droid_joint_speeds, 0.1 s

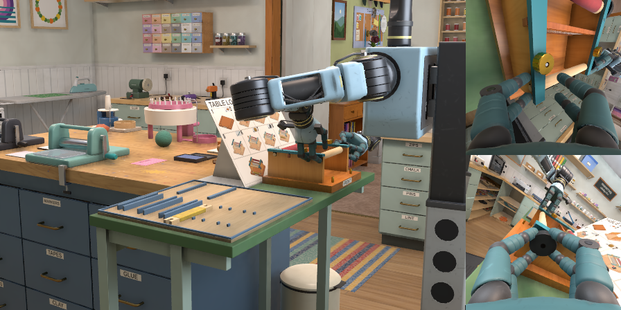R joints 40 93 -95 100 5 80 89, 275 -287 97, 11 99 1, 82 -10 56, 14, tips 19 -15 129, 19 15 129, -19 14 129, -19 -15 129. L joints 79 37 -95 130 -102 46 -4, 298 -67 116, -7 -64 -76, -7 -76 64, 38, tips 19 28 131, 19 -27 131, -19 -27 131, -19 27 131. Torso joints 731. Base. Camera -280 1595 435, 45 -87 -18, -89 -46 0

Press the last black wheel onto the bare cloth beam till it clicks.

[0.00, 0.00, 0.01, 0.06, 0.00, -0.06, 0.00, 1.00, 0.000, 0.000, 0.000, 0.000, 0.000, 0.000, 0.000, 0.000, 0.000, 0.000, 0.000, 0.000, 0.00, 0.00, 0.00, 0.00, 0.00, 0.00, 0.00, 0.66, 0.000, 0.000, 0.000, 0.000, 0.000, 0.000, 0.000, 0.000, 0.000, 0.000, 0.000, 0.000, 0.000, 0.000, 0.000, 0.00]
